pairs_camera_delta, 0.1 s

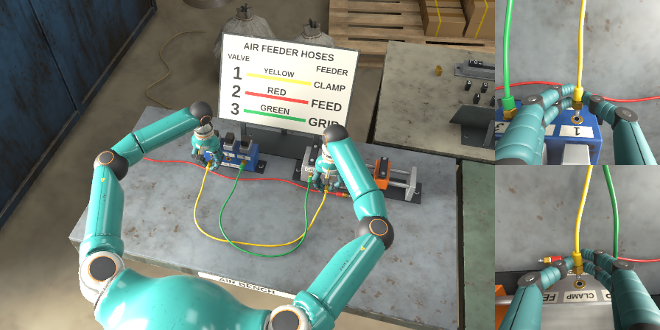R 252 70 1480, 3 64 77, -96 -18 19, 8, tips 0 -12 144, 12 12 146, -12 14 146. L -128 -2 1559, 4 64 76, -97 -17 20, 8, tips 0 13 144, 12 -11 146, -12 -13 146. Base. Camera 1246, -4 -64 -77

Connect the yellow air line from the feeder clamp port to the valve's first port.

R: position x=+0 y=-4 z=+3 grip=-8 thumb thumb_x=+0 thumb_y=+29 thumb_z=-17 index index_x=+0 index_y=-25 index_z=-13 middle middle_x=+0 middle_y=-26 middle_z=-13 | L: position x=+1 y=-3 z=+5 rotation rx=-0.6 ry=+0.0 rz=+0.1 grip=-8 thumb thumb_x=+0 thumb_y=-28 thumb_z=-15 index index_x=+0 index_y=+26 index_z=-14 middle middle_x=+0 middle_y=+27 middle_z=-14 | base forward=+0 left=+0 turn_left=+0.0
